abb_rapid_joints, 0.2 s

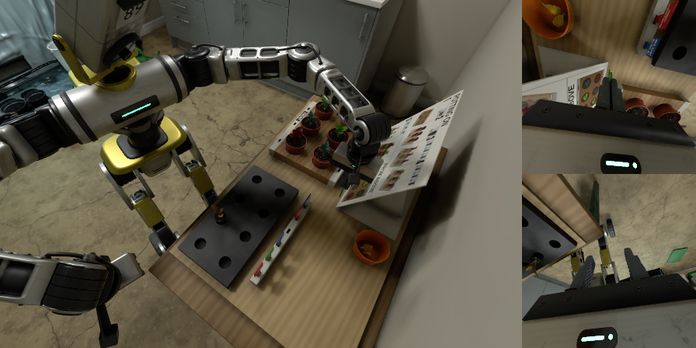R joints 119 42 -123 95 -55 90 46, 403 -220 174, -34 2 -94, -6 -100 0, 54. L joints 99 48 -100 68 -83 89 -56, 540 358 149, 0 0 -100, -97 -26 0, 2. Torso joints 334. Base. Camera 702 -84 748, -46 38 -81, 64 77 0
T_ROB_R: MoveAbsJ [119.0,41.9,-123.0,94.9,-54.6,89.9,46.2], vmax, fine, tool0;
T_ROB_R: g_MoveTo 53.6;
T_ROB_L: MoveAbsJ [98.9,48.4,-99.6,67.7,-83.4,89.5,-56.4], vmax, fine, tool0;
T_ROB_L: g_MoveTo 1.8;
Set_torso [334.3];
Set_base [0.0,0.0,0.0];

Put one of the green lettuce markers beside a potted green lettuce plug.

T_ROB_R: MoveAbsJ [119.2,41.8,-123.0,94.8,-54.5,90.2,46.2], vmax, fine, tool0;
T_ROB_L: MoveAbsJ [102.1,56.1,-103.0,71.3,-82.8,89.4,-60.7], vmax, fine, tool0;
T_ROB_L: g_MoveTo 0.0;
Set_torso [332.1];
Set_base [-0.1,0.0,0.0];
